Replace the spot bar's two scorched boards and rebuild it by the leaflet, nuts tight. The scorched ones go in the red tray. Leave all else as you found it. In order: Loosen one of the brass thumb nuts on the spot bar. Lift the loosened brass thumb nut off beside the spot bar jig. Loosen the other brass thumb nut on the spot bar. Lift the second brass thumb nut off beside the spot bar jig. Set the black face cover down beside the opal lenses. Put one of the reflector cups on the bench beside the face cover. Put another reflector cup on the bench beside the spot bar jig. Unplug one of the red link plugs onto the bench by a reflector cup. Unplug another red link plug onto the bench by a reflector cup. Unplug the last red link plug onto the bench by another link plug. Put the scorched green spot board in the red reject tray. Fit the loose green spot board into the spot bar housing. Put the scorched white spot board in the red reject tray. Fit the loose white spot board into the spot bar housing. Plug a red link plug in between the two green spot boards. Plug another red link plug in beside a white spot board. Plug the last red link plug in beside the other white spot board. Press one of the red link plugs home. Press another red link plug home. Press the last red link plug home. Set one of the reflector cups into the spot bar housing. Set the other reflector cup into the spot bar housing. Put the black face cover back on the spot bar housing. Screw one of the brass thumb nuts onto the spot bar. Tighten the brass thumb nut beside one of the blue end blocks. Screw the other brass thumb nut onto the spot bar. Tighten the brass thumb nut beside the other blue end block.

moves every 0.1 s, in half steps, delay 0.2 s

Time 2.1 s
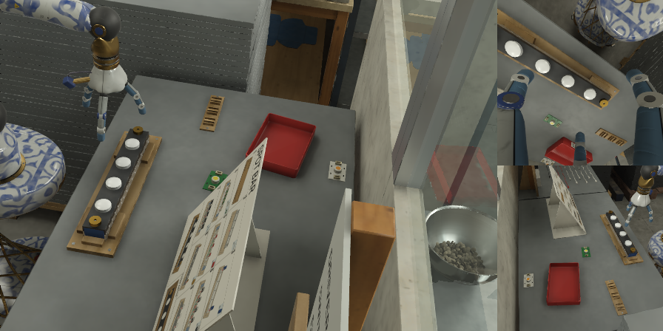C541 R437731555499600500509500600142t500418647i571541647m429541647e356663566

hold
R493504498500522500500t500506500i495497500m505497500
R485510495500556500500t500512500i490494500m510494500
R479514494500578500500t500511500i490494500m510494500
R478514493500586500500t500509499i491495499m509495499
R475516492500588500500t500506500i491495500m509495500
R476516494500588500500t500505500i490495500m510495500
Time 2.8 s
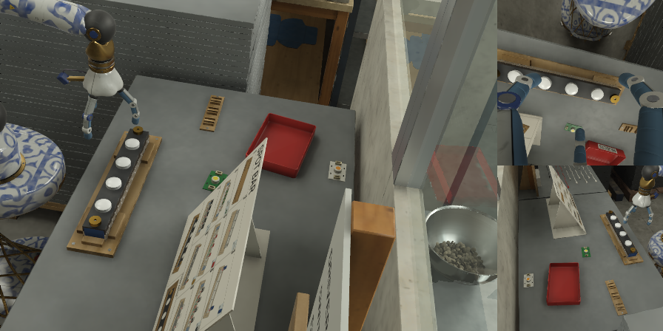C541 R433733554499600500550500587124t500430647i560535647m440535647e354663566

R478514493500586500500t500506500i490494500m510494500
R478514493500586500500t500507500i490494500m510494500
R477514491502586499500t500508500i490494500m510494500
R478516493502586499500t500508500i490494500m510494500
R483512496500564500500t500508500i490494500m510494500
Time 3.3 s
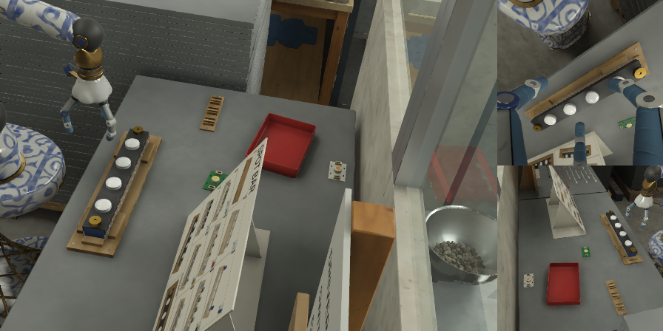C541 R428737552500600500595500530098t500439647i547527647m453527647e348664567

R493504498500530500500t500508500i490494500m510494500
Rt500508500i489494500m511494500
Rt500511500i489494500m511494500
Rt500512500i491495500m509495500
Rt500512500i495497500m505497500
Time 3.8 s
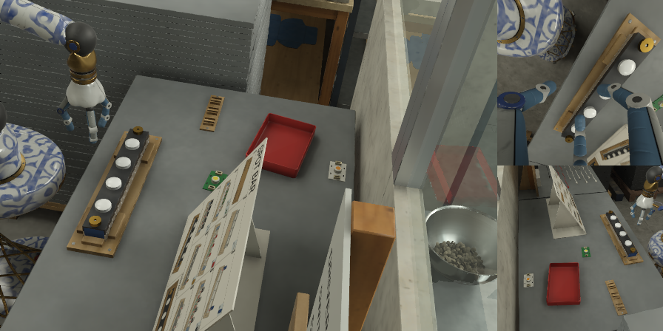C541 R424740551500600500599500485063t500453647i531518647m469518647e345664568

Rt500512500i497498500m503498500
Rt500503499i495497498m505497498
Rt500514495i481489491m519489491
Rt500504500i500499500m500500501
Rt500507499i494496498m506496498 B502503500
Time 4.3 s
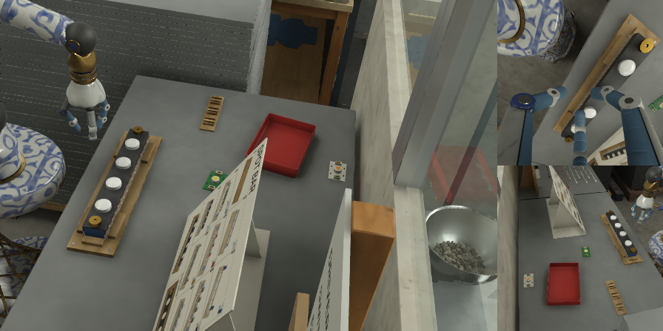C541 R424740551500600500599500486038t500468646i521512646m479512646e345664568

Rt500498502i509506504m491505504 B507511500
B516523500
Rm493504502 B524535501
B529543501
B531547501
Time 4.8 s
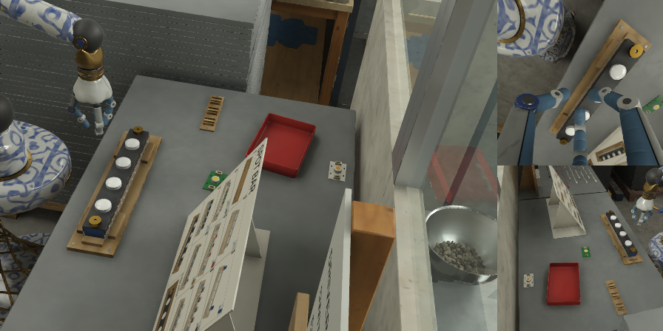C541 R429739557500600500599500486034t500474646i521512646m479512646e349664572

Ri501500500 B531546500
B528541500
R499500498 B523533500
B515522501
R497500497500500500500 B506510501
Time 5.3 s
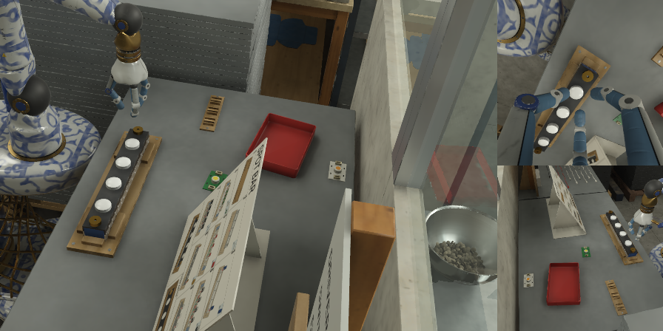C541 R448740580500600500599500486037t500473646i523513646m477513647e367664595

hold
R497498497
hold
hold
hold
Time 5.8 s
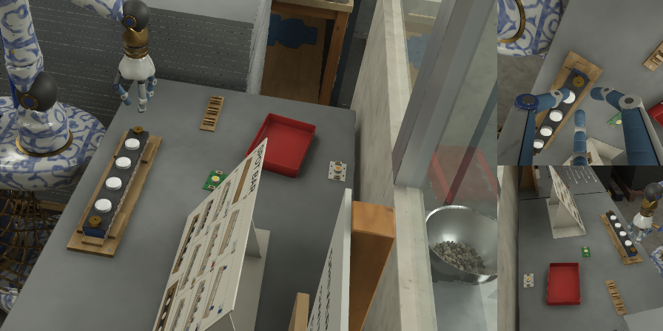C541 R450740583500600500599500486037t500473646i523513646m477513647e371664600

R500506500500542500500
R500514500500586500500
R502518499500602500500
R502516499502602499500
R502516499502602499500
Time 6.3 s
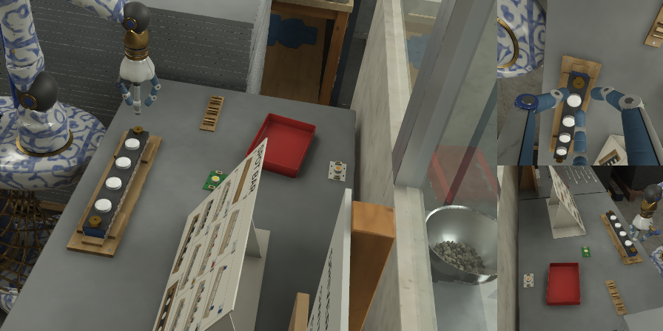C541 R450742583500600500586500448037t500473646i523513646m477513647e372664601

R499516498502602499500
R502516499500602500500
R502516499500604500500
R500518500502602499500
R499516498502602499500
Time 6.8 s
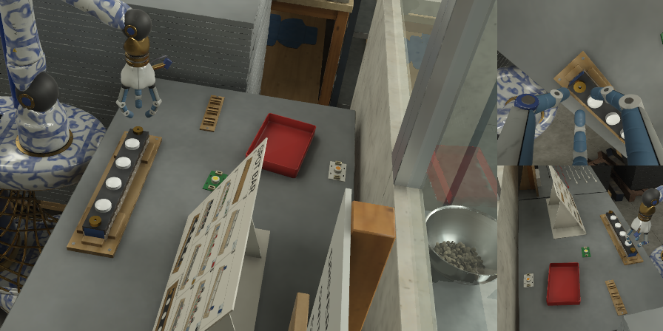C541 R450746583500600500507500400037t500473646i523513646m477513647e373664602

R500516500500604500500
R502516499500604500500
R502516499502602499500
R500518500502600499500
R500520500500586500500
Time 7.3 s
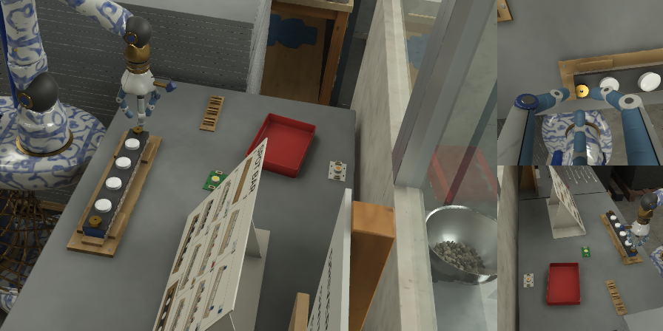C541 R451750583500600500428500430037t500473646i523513646m477513647e375664603

R502518499500566500500
R502512499500538500500
R500504500
hold
hold
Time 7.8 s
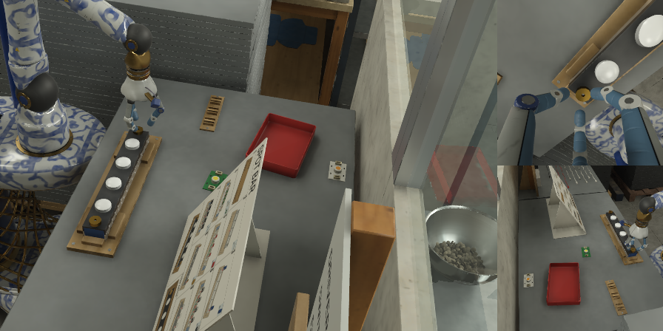C541 R451755583500600500400500491037t500473646i523513646m477513647e377664603

R499500498
R496502498
R494502500
R494502500
R494506500
R497508500
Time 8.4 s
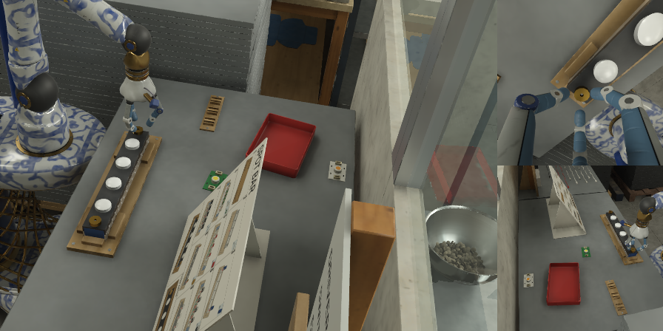C541 R450755583500600500400500492037t500473646i523513646m477513647e377664603

R499510498
R500510500
R500510500
R500510500
R500510500
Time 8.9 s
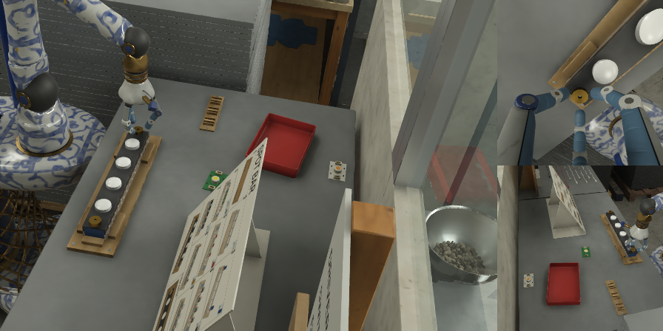C541 R449758583500600500400500492037t500473646i523513646m477513647e377664603

R500510500
R500510500
R500510500
R500510500
R500510500
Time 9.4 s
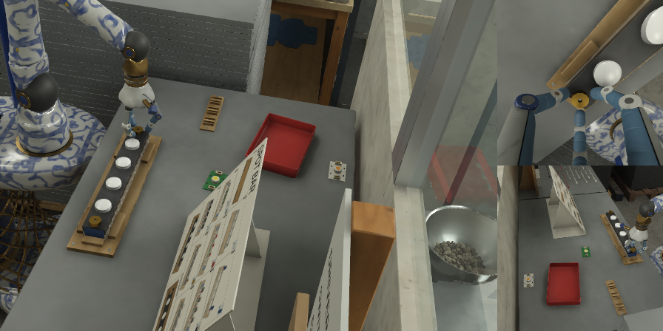C541 R449760583500600500400500492037t500473646i523513646m477513647e378663603

R500498500
R500498500
hold
hold
hold
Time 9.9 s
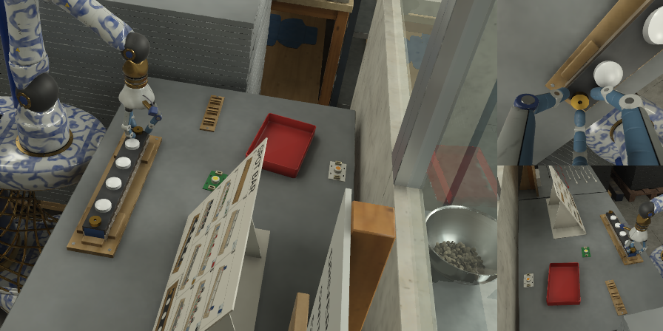C541 R449761583500600500400500492037t500473646i523513646m477513647e378663602

hold
R500500500500498500500t500502500i498499500m503499500
R500498500500494500500t500508500i493496500m508496500
Rt500504500i497498500m503499500
R500498500500494500500t500502499i496498498m505497497
R502500499500478500500t500504497i492496495m511494494
R502500499500454500500t500509496i488493494m515492493
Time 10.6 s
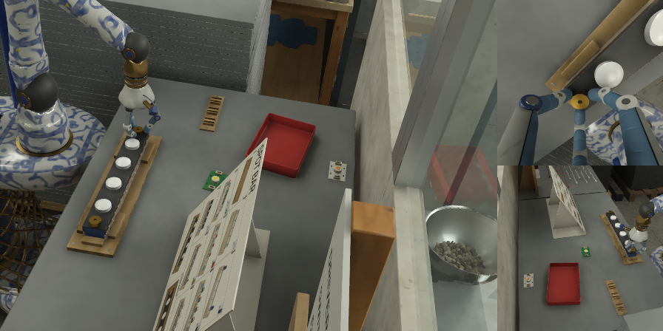C541 R449761583500600500401500489029t500479646i519511646m479511648e378663602

R500500500500424500500t500509497i488493495
R500498500500402500500t500507498i491493496m510495496
R500498500500390500500t500508497i490492495m512494495
R501500502499388498500t500509497i489491494m513494494
R501500502499388498500t500509496i488490493m514493493
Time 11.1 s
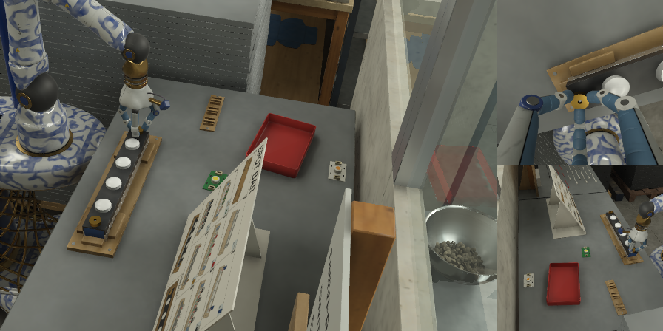C541 R449761582500600500420500440022t500481645i515511645m484509645e378663602

R500500500498388501500
R500500500498388501500
R501500502500388500500
R501500502500388500500
R500498503498388501500
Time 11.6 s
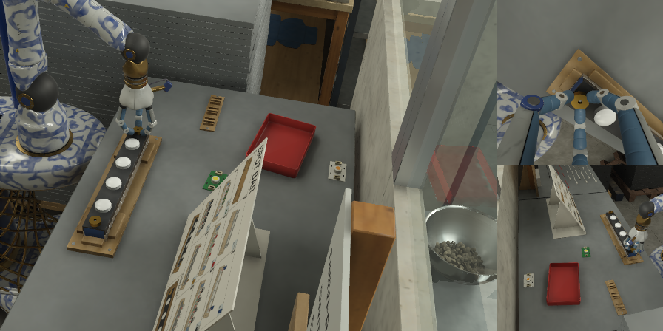C541 R449761582500600500512500401021t500481645i516511645m484509645e378663601

R498498501498388501500
R498500501500388500500
R500500500500390500500
R500500503498388501500
R498500501498386501500
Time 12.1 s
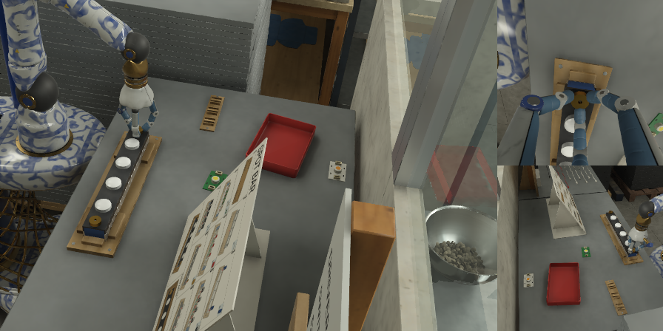C541 R449761582500600500592500460021t500481645i515511645m484509645e377663600

R498498501500388500500
R498498501500390500500
R500500500498390501500i489490493m515494492
R500500500498388501500
R499500498500388500500
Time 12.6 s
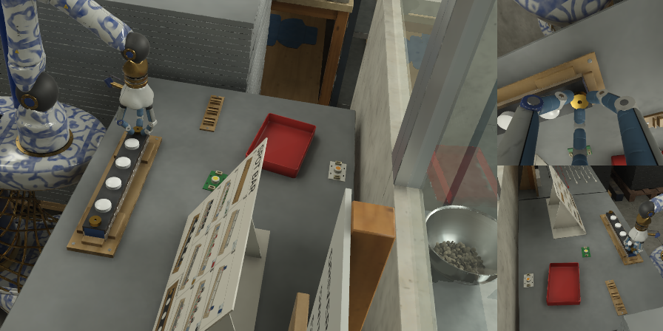C541 R449761583500600500581500559021t500481645i515510645m484509645e377663599

R499498498500388500500
R499498498499388498500
R499500498499388498500
R500500500497388500500
R500500500498388501500
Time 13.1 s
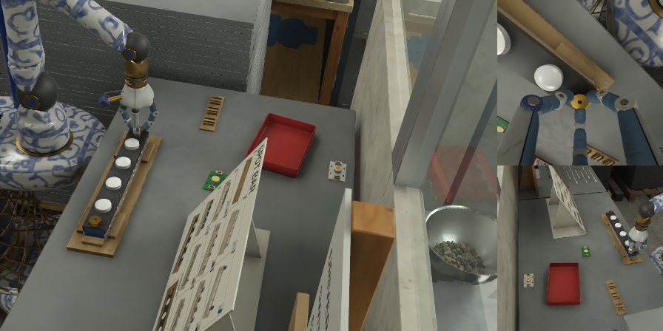C541 R449761583500600500500500600021t500481645i516510645m484509645e377663598

R500498497500396500500
R500498497500434500500
R502500499500474500500
hold
hold
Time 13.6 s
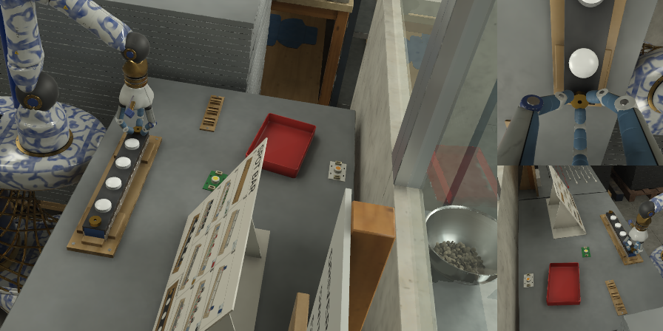C541 R449761583500600500415500553021t500481645i516510645m485509645e377664597

R500498500499506498500t500507497i491492495m510494495
R502498499499508498500t500502499i497497499m504498499
R500498497500506500500t500499500i500501500m499500500
R500500497500506500500t500499500i501501500m499500500
R502500499500524500500t500499500
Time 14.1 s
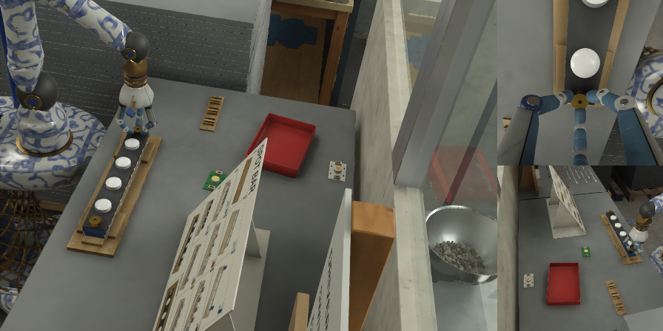C541 R449761583500600500415500553022t500480645i516510645m484509645e377664597

R500500500500546500500m500500499
R500500500500576500500
R500500500502600499500m501499499
R500500500502610499500
R500498500503610500500
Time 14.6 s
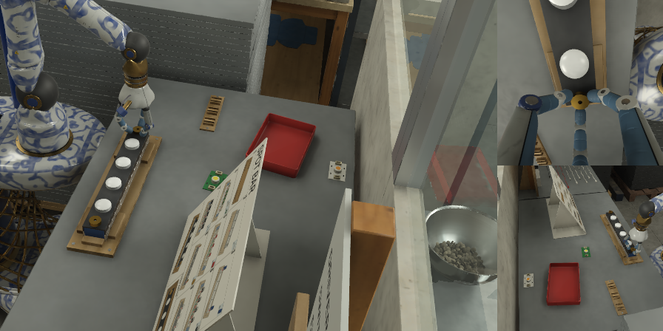C541 R449761582500600499438500579026t500479645i518511645m482511645e377663597

R500498500501612502500
R502500499500612500500
R500500500500612500500
R500500500502612499500
R499500498502612499500
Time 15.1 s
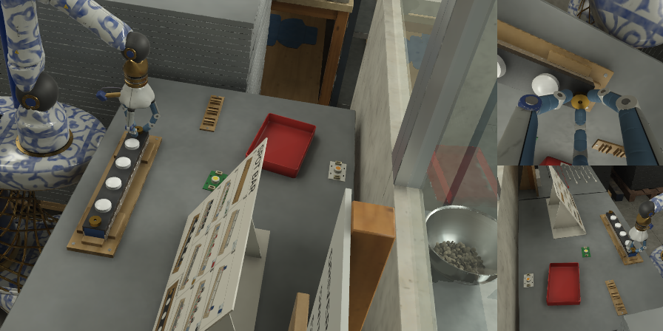C541 R449761582500600500536500593026t500479645i518511645m483511645e377663598

R499500498502612499500
R500500500501612502500
R500500500501610502500
R500500500502610499500
R500498500502612499500
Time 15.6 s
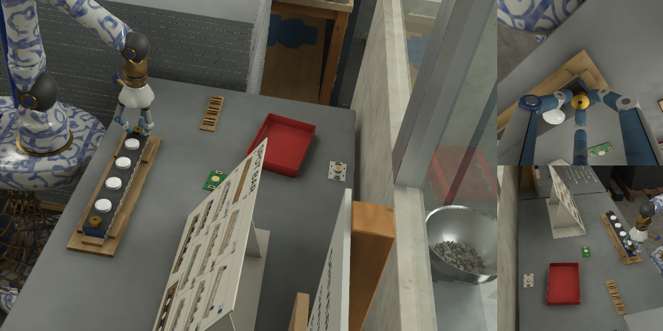C541 R449761582500600500599500515026t500479645i518511645m483511645e377663599

R500498500502614499500
R500500500500614500500
R500500500500612500500
R500500500502612499500
R500500500502612499500
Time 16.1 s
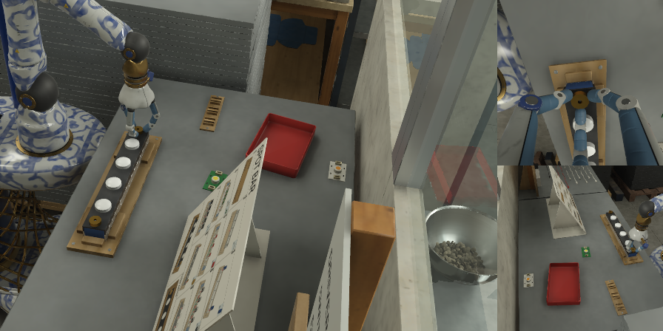C541 R449761582500600500563500422026t500479645i518511645m483511645e378663600

R500500500500612500500
R500500500500610500500
R500498500502610499500
R500498500502612499500
R500500500500612500500
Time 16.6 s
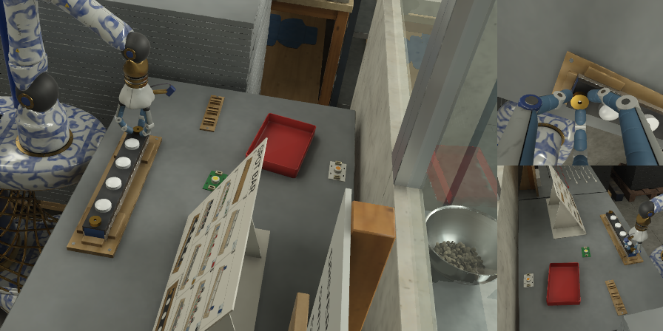C541 R449761582500600500465500406026t500479645i518511645m483511645e378663601

R500500500500612500500m501498500
R500500500502604499500
R500500500500566500500
R500500500500524500500
Rm501498499
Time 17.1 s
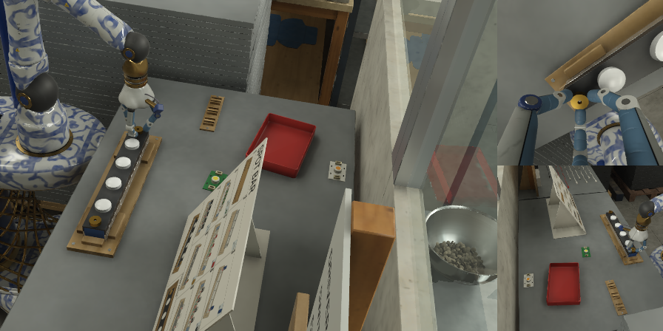C541 R449761582500600500402500481026t500479645i518511645m483511645e378663602

R502500499500500500500
hold
Rm501497499
Rt500500501i500500501m498500501
R500500500500496500500t500502501i499498501
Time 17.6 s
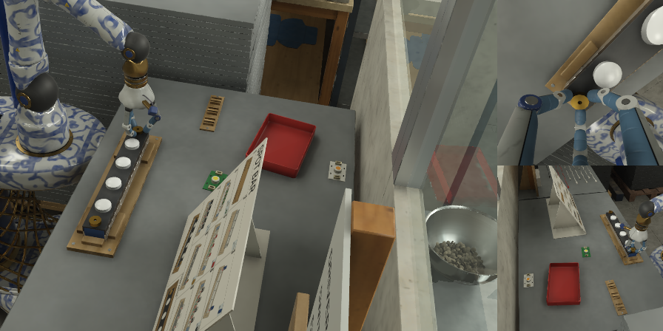C541 R449761582500600500400500492026t500479645i518511645m482511645e378663602

R500500500500494500500t500503501i498498501m498501501
Rt500504501i497498501
R500500500500494500500t500501500i498499500
R500500500500476500500t500505498i494496497m506496498
R500500500500454500500t500509495i488493493m513493494
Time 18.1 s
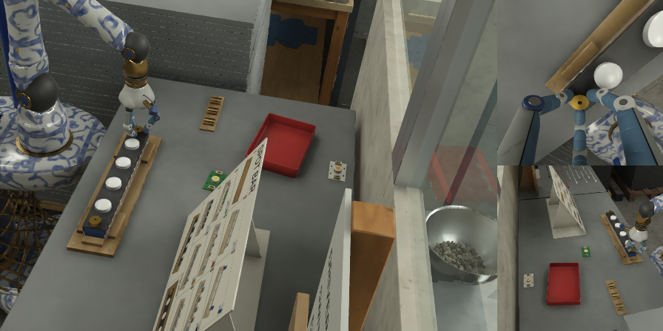C541 R449761582500600500401500489026t500480647i517510647m480511646e378663602

R498500501500424500500t500511494i487491492m514492493
R498500501500400500500t500508496i491492495m510495496
R500500500498392501500t500509496i491492494
R500498500498390501500t500510495i489491493m511494495
R500498500500388500500t500512495i487490492m512493494
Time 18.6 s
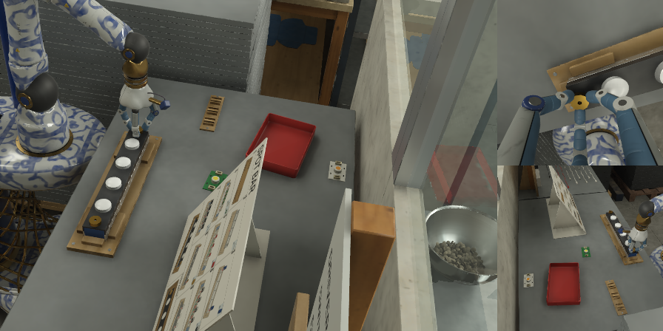C541 R449761582500600500420500439022t500481646i515510646m483510645e378663602

R498500501500388500500m513492493
R498500501500388500500
R500498500498388501500i487489492
R500498500498386501500
R499498498500388500500
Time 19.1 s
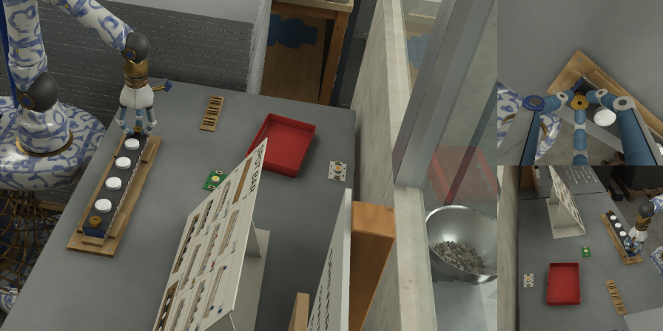C541 R449761582500600500511500401021t500481646i515510646m483510645e378663601

R499500498500388500500
R499500498500388500500
R500498500500388500500
R500498500499388498500
R499498498497388500500
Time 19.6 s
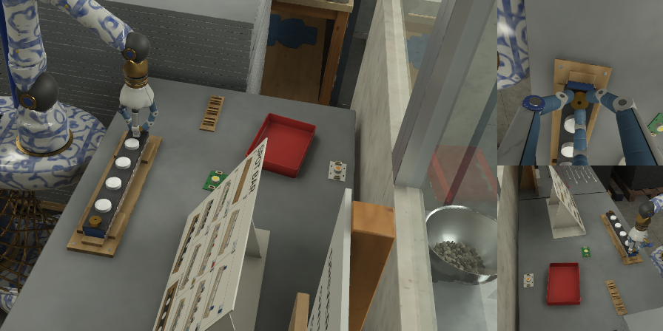C541 R449761583500600500592500460021t500481646i515509646m483510645e378663600

R499498498498386501500
R500500497498390501500
R500500497500388500500
R502498499500388500500t500512494i487488492m512492494
R502498499499388498500
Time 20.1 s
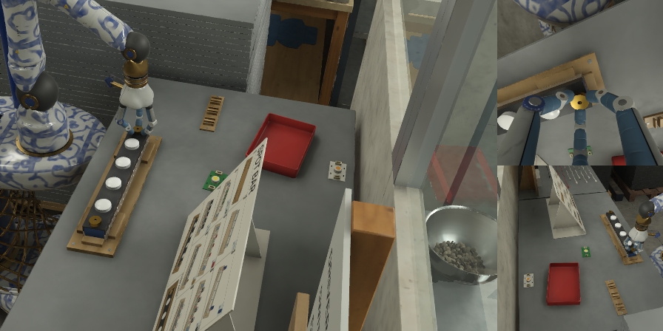C541 R449761583500600500581500559021t500481646i515509646m483510645e377663599

R502500499499388498500
R502498499497388500500
R502498499498388501500
R500500500500388500500
R500500500500388500500
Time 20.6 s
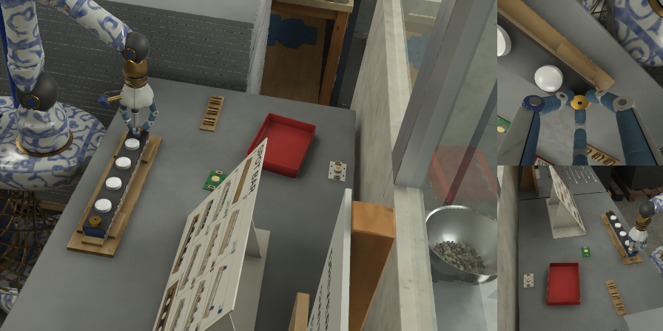C541 R449761582500600500490500599021t500481646i515509646m483510645e377663598

R500498500499396498500
R500498500500434500500
R500500500500476500500
Rt500511495i490490493m509494495
Rt500509496i492491495m506495497
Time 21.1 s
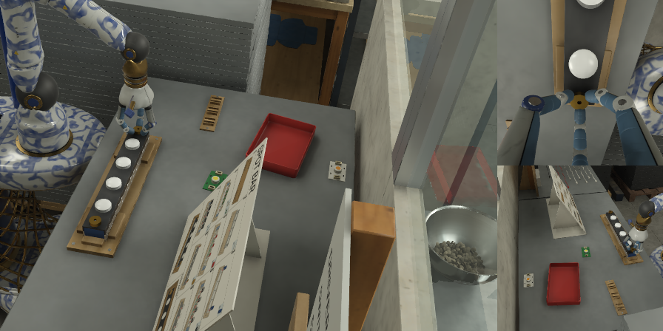C541 R449761582500600500415500553021t500481646i515508646m483510645e377664597

Rt500507497i494493496m505496498
R500498500500502500500t500502499i498498499m502499499
R500498500500506500500t500499500i500501500m500501500
Rt500499500i501501500m499501500
R500500500500506500500t500499500i501501500m499501500
R500500500500522500500t500498500i502501500m498501500
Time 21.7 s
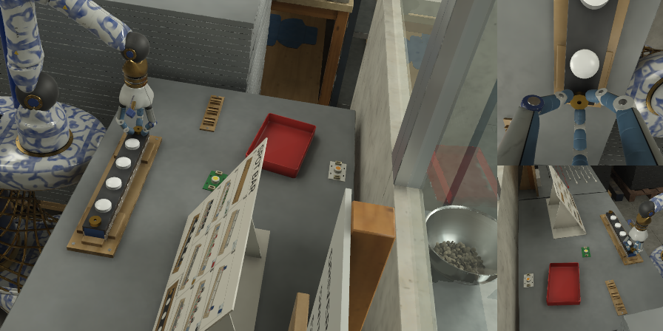C541 R449761582500600500415500553024t500479646i516509646m482510646e377664597

R500500500500546500500
R500498500500576500500
R501500502500600500500t500499500i502501500
R500500500502608499500t500499500i502501500
R500500500502610499500i502501500
